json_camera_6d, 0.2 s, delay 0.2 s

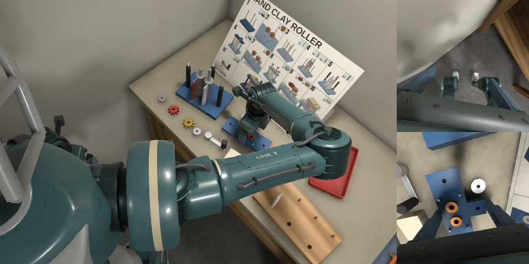R 166 -5 1078, -3 45 89, 59 -71 38, 90. L -376 86 1018, -1 29 96, 99 13 -3, 110. Base. Camera 981, 3 -45 -89
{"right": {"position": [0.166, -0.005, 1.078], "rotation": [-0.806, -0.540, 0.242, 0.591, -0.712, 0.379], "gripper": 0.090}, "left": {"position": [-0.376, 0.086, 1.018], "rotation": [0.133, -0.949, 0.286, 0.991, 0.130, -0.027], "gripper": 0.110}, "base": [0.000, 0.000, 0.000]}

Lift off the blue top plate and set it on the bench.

{"right": {"position": [0.165, -0.001, 1.088], "rotation": [-0.805, -0.541, 0.242, 0.592, -0.711, 0.379], "gripper": 0.082}, "left": {"position": [-0.377, 0.086, 1.018], "rotation": [0.133, -0.949, 0.286, 0.991, 0.131, -0.027], "gripper": 0.110}, "base": [0.000, 0.000, 0.000]}
